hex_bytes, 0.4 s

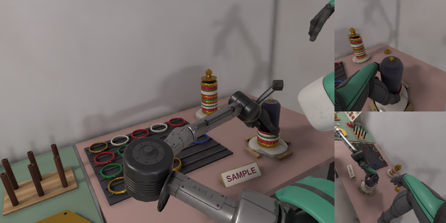R 446 142 713, 1 100 0, -81 1 58, 96, tips 15 -12 123, 21 106 124, 4 106 125, -13 107 122, -28 104 102. L 298 423 755, 59 80 9, 6 7 -100, 67, tips 18 -12 126, 23 -98 127, 4 -90 126, -10 -40 66, -21 -39 59. Base. Camera 507, -4 41 91, 100 9 0

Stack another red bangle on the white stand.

8008008008008008000008008008008008008008008008008008008008008008008137FE7CD8008008004FA81084E8048008008007FC7AF804800800800800800800800800800
